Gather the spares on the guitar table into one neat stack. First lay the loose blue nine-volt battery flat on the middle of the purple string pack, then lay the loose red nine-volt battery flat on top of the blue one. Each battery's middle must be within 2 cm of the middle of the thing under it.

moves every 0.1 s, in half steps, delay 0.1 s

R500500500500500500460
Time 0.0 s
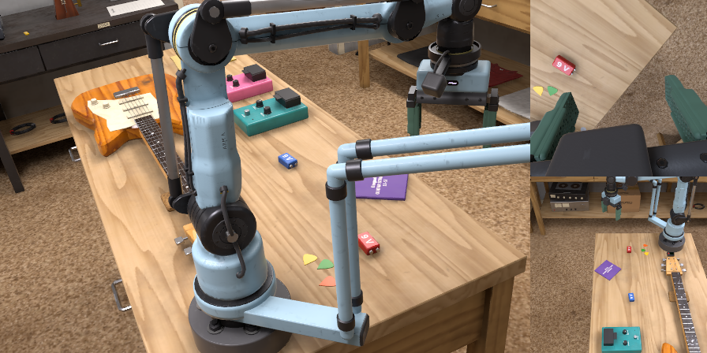C531 R560614443500600500593500464094

R491504513500494500460
R476510532500488500460
R458516555500482500463
R444520575500478500500
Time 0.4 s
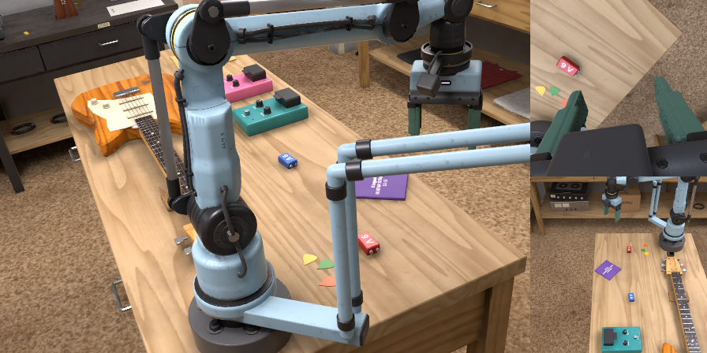C531 R557615447500600500595500469065

R434524585500478500500
R433526589500478500500
R435526587500480502500
R435526587502478502500
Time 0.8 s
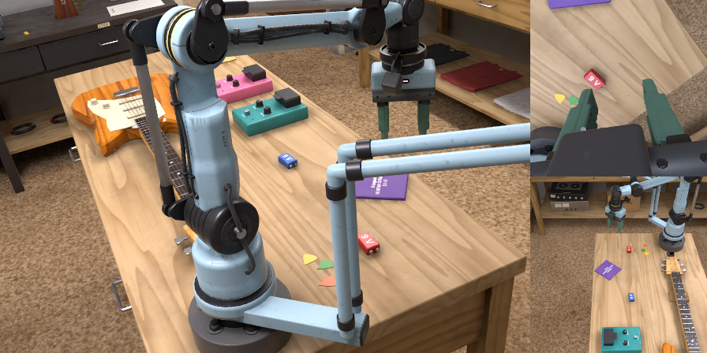C531 R544620464501600499599499484050

R433526587502478502500
R433524587502478500500
R435524589500480500500
R435526589500480500500
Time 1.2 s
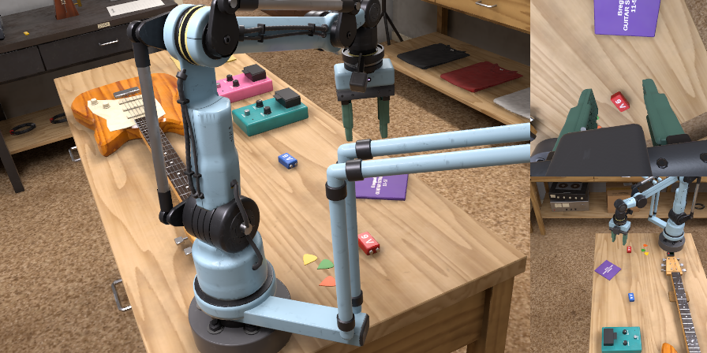C531 R531625481501600500600499499050

R433526589500478502500
R433526587502478502500
R435526589502478502500
R433526589502480500500
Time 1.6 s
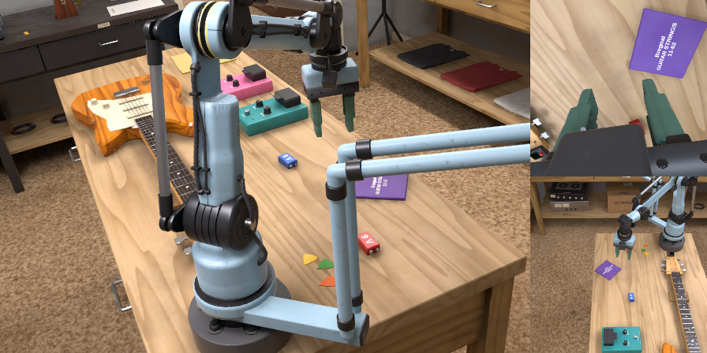C531 R518630499500600500599500513050

R435526587500480500500
R435530587500478500500
R438540585500478502500
R440552579502478502500
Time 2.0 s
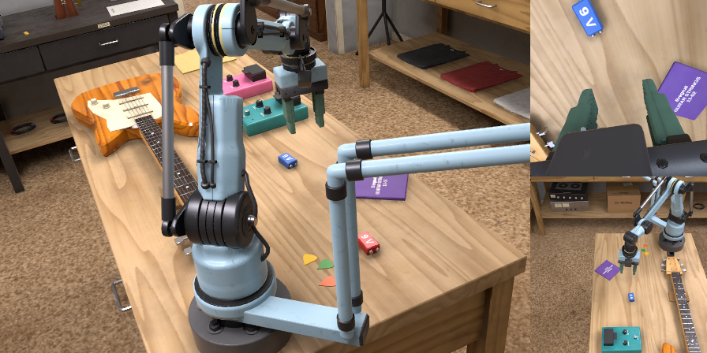C531 R505636516501600499596500528050

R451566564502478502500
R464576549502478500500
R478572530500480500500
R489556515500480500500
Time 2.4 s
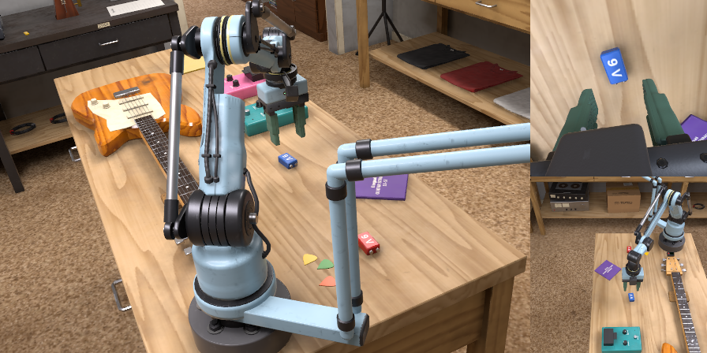C531 R496649528500600500591500542050

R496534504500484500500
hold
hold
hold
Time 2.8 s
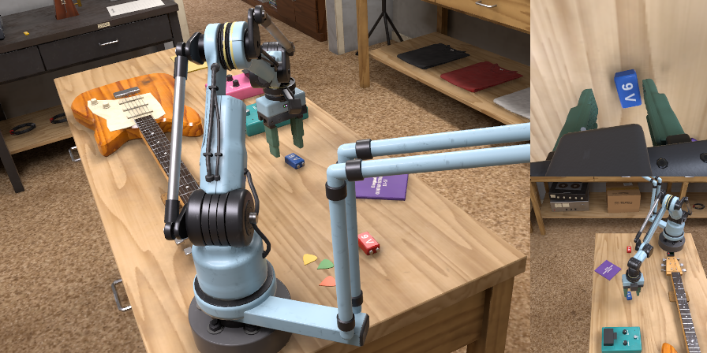C531 R495655529500600500587500549050

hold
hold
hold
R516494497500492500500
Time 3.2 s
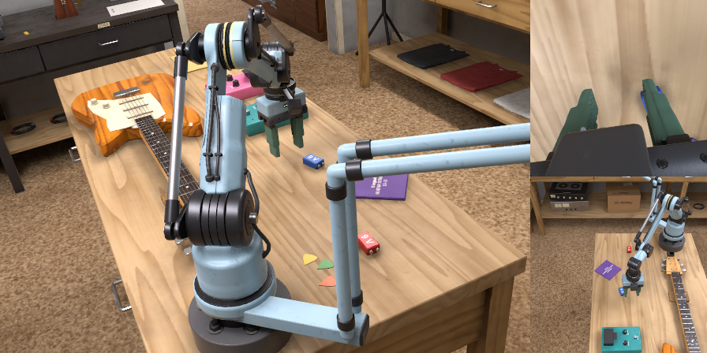C531 R495655529500600500587500549050

R533488491500486500500
R549496486500482500500
R549508486500482500500
R539518489500482500500
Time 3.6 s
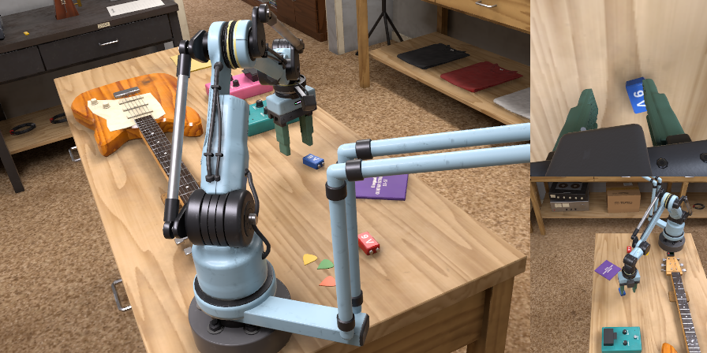C531 R502654527500600500582500557050

R526520494500484500500
R512514497500490500500
hold
R500502500
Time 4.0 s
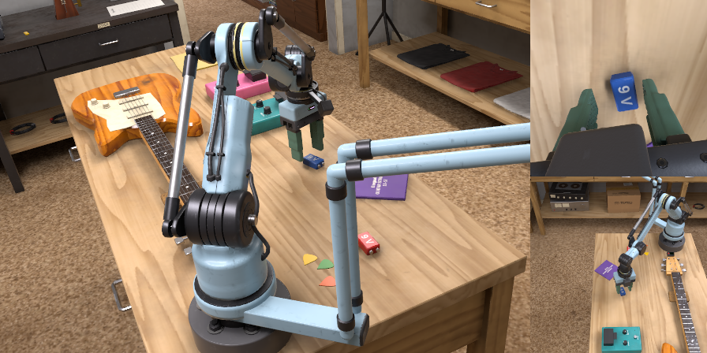C531 R506657526500600500577500564050

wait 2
R508504499
R516508497500498500500
R516514497
R510518497
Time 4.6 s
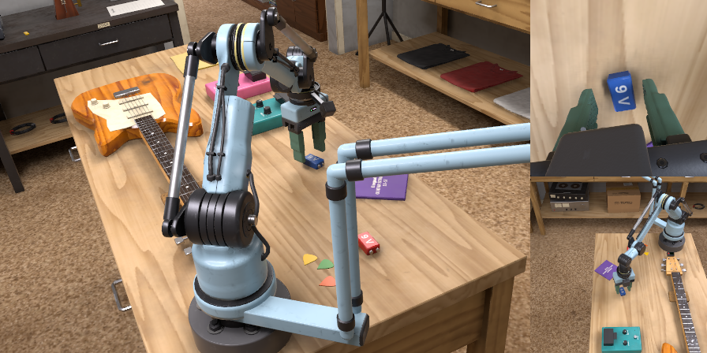C531 R508658526500600500576500565050

R504520500
R502518500500500500460
R500514500500500500460
R500512500500500500460
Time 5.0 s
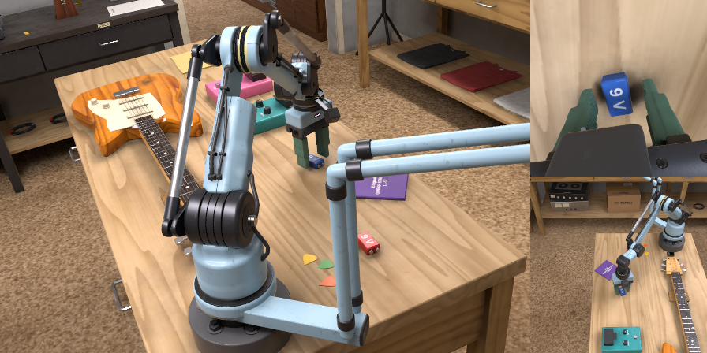C531 R509662526500600500576500565050

R500508500500500500460
R500502500500500500467
hold
hold
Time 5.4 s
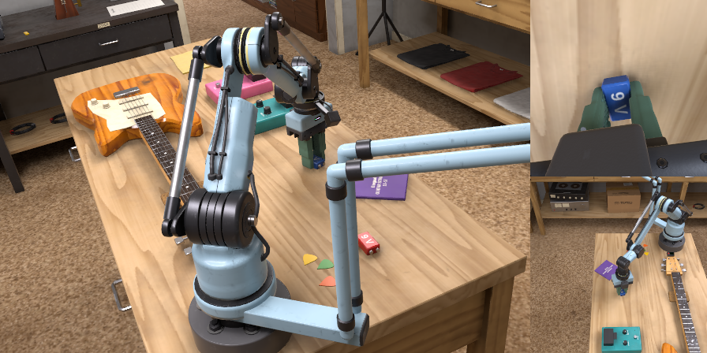C531 R509663526500600500576500565025

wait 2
R502476498500502500500
R506452496500508500500
R517434487500520500500
R526432478500532500500
R541438465500538500500
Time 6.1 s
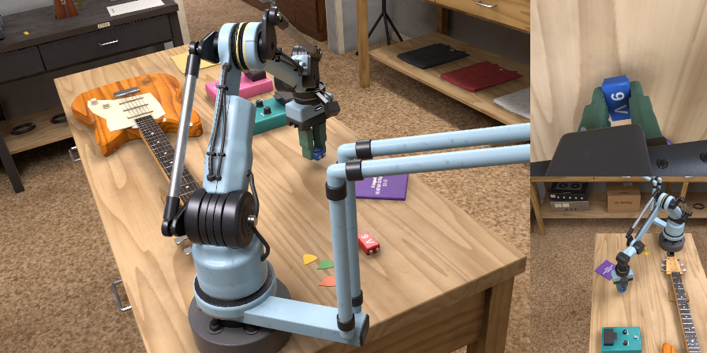C531 R510656525500600500580500561025

R553454454500538500500
R562470447500540500500
R564484445500540500500
R566496443500540500500
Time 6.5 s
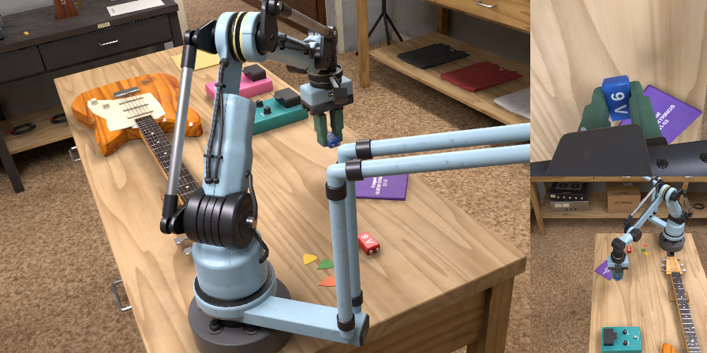C531 R520646516500600500593500538025

R566504443500538500500
R564514445498538500500
R560522449498540500500
R549534460498540498500
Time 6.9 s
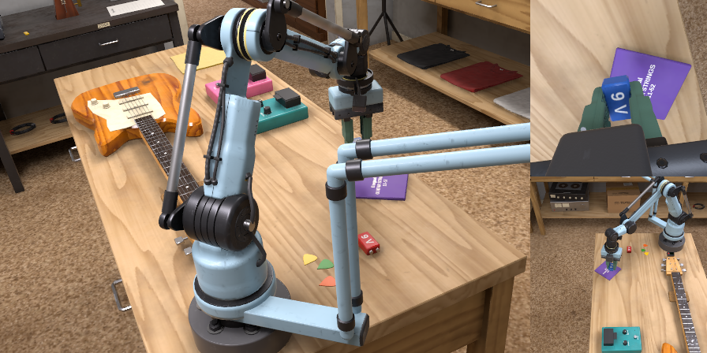C531 R533646505499600501599500511025

R534540471500540498500
R519538483500538500500
R509528491500536500500
R502516498500524500500
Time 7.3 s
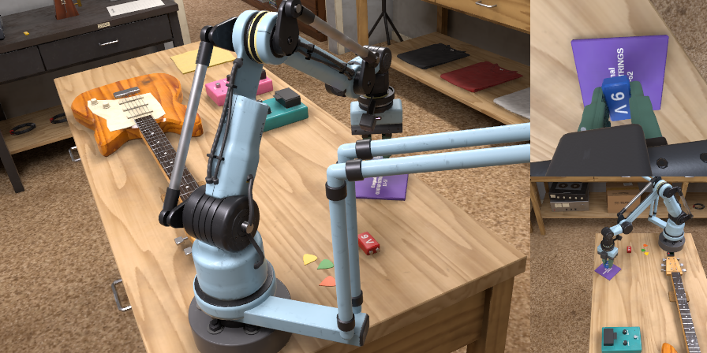C531 R540653499500600500599500484025

hold
hold
R500500500
hold
R500506500
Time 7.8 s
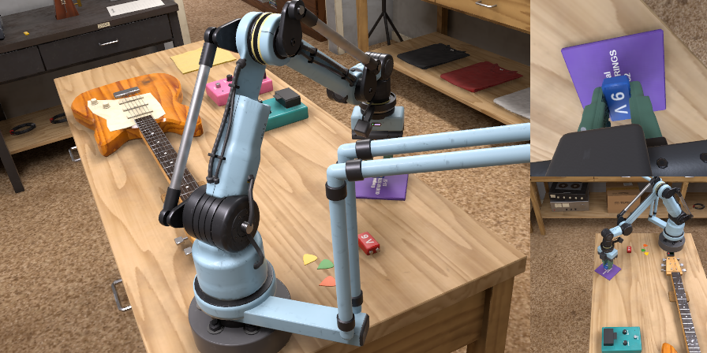C531 R541656498500600500596500474025

R500518500
R500526500
R502526500
R502520498
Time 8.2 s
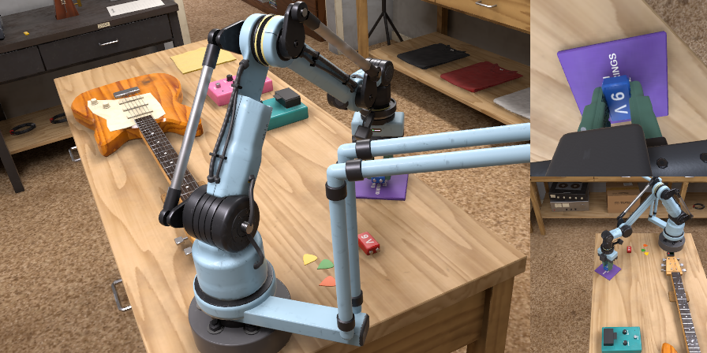C531 R541659498500600500596500474025

R500514498
R500510500
hold
hold
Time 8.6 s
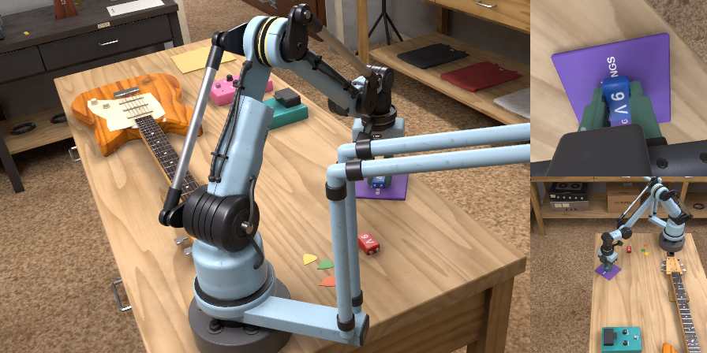C531 R541662498500600500596500474025

R500500500500500500500
hold
hold
hold
R500500500500500500525
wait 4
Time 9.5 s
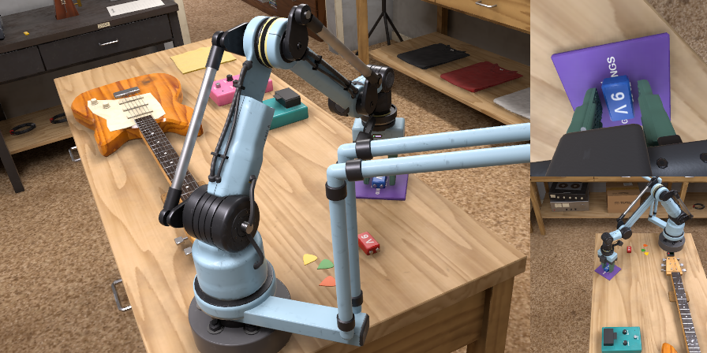C531 R541662498500600500596500474048

hold
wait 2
R498476496500498500500
R497450488500496500500
R491428467500486500500
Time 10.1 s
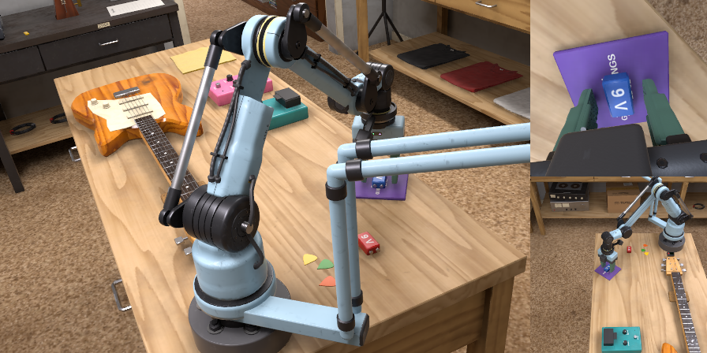C531 R541659498500600500597500474050

R485426441500478500500
R477442415500472500500
R472464400500470500500
R470484392500470500500
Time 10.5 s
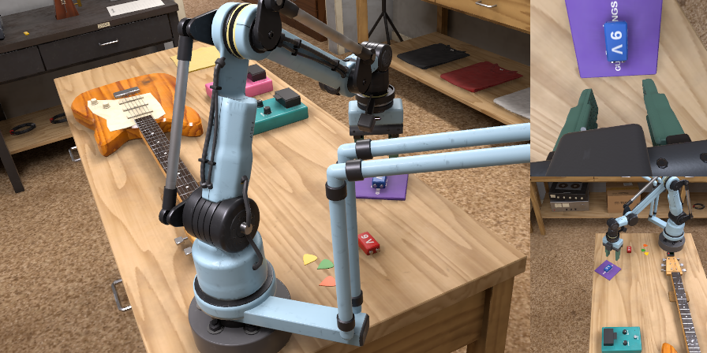C531 R537646485500600500599500489050

R469496390500470500500
R471508390498470500500
R472520392498470500500
R475538410498470500500
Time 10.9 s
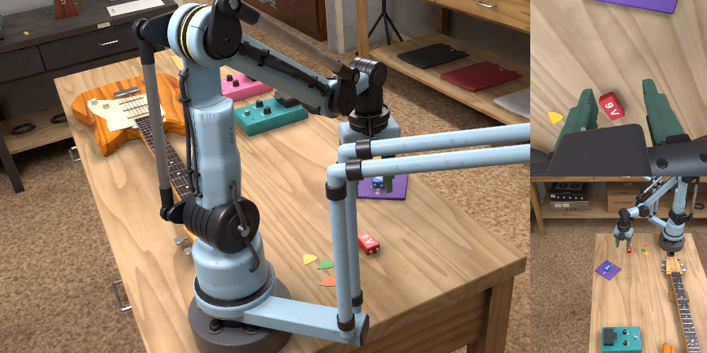C531 R531646463500600501599500510050

R478552425498470500500
R488554455498470500500
R494546478500472500500
R500526494500482500500
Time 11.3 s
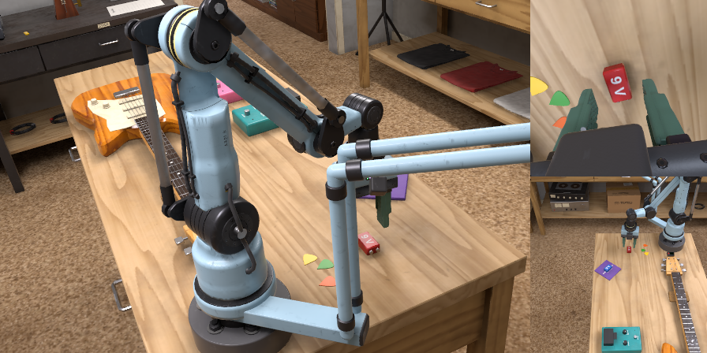C531 R528655451500600500595500530050

hold
hold
hold
R500510500
R500520500500498500500
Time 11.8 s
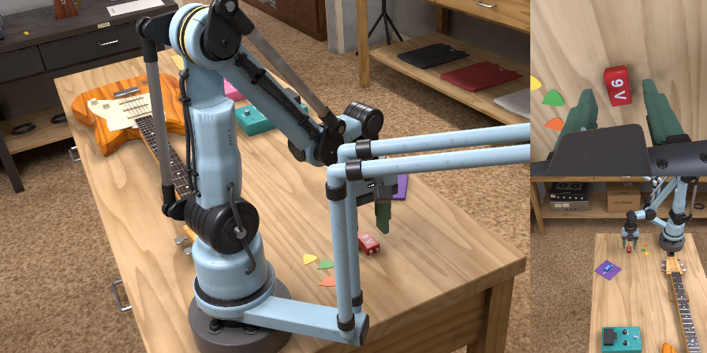C531 R528657450500600500594500535050

R500524500
R500520500500500500460
R500516500500500500460
R500512500500500500460
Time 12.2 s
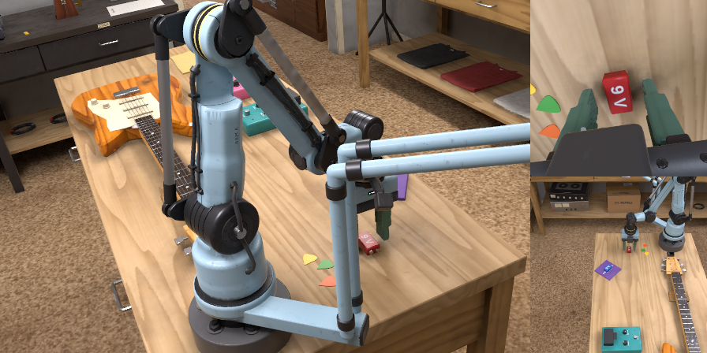C531 R528661450500600500593500536050

R502508500500500500460
R500504500500500500467
R500502500
hold
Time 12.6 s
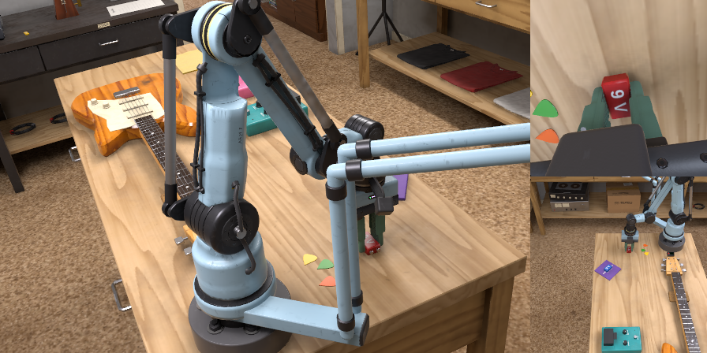C531 R528663450500600500593500536025

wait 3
R500478504500502500500
R503452510500506500500
R508428527500514500500
R514422549500522500500
R520434575500528500500
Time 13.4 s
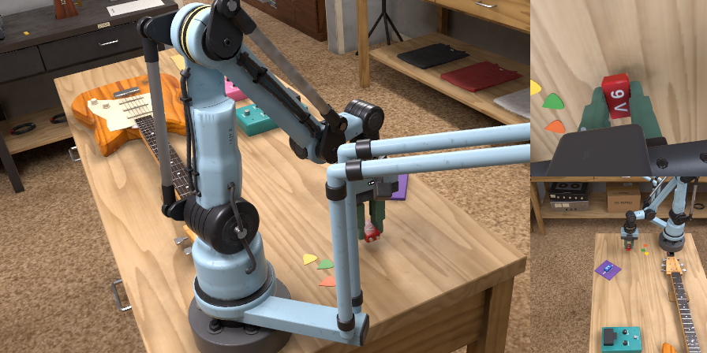C531 R528655452500600500595500532025

R523456590500530500500
R528476602500530500500
R528490606502530500500
R530500608502530500500
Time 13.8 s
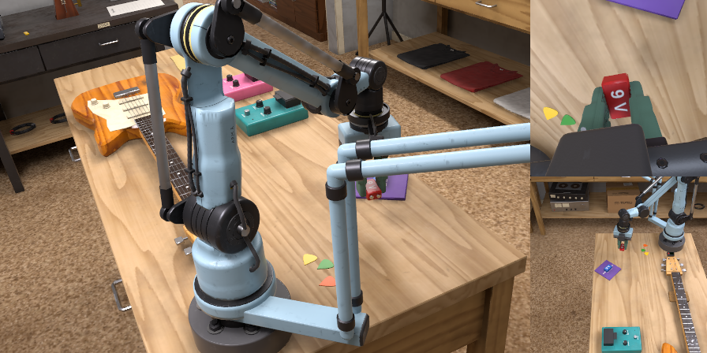C531 R533645469500600499599500513025

R528506604502530500500
R528512598502532500500
R523520585502530500500
R517526559502530500500
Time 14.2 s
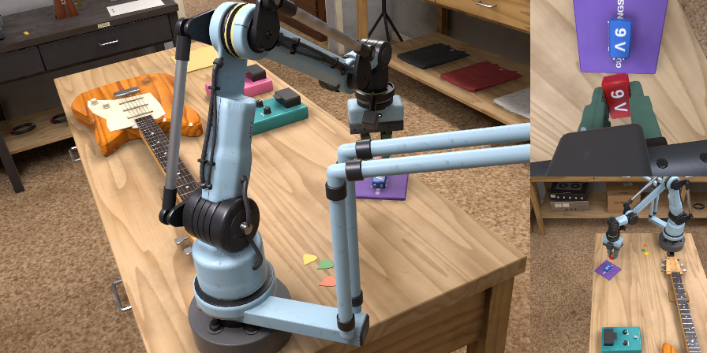C531 R539646489500600500600500492025

R509528535500528500500
R503520514500518500500
hold
hold
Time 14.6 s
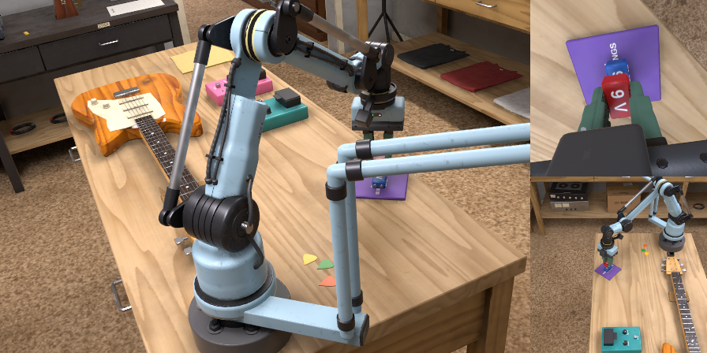C531 R541651498500600500597500474025

hold
R502512500
R502524500
R500528500
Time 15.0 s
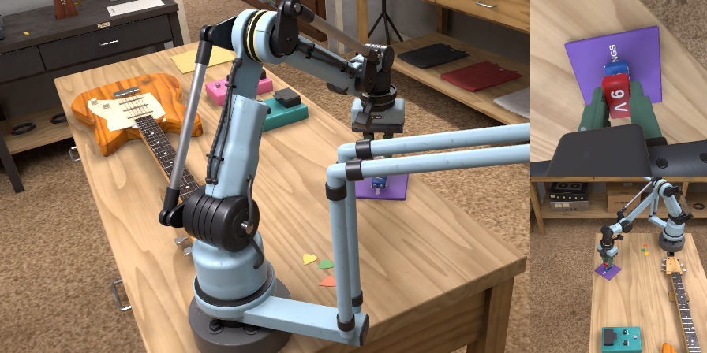C531 R541652498500600500597500474025

R500522500
R500516500
R500512500
hold
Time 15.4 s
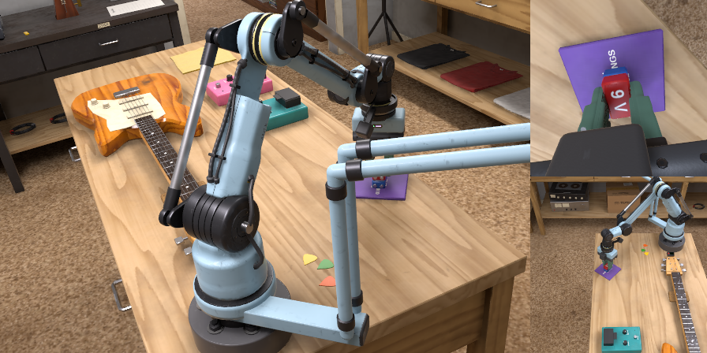C531 R541657498500600500597500474025

hold
R500500500
hold
hold
hold
R500500500500500500525
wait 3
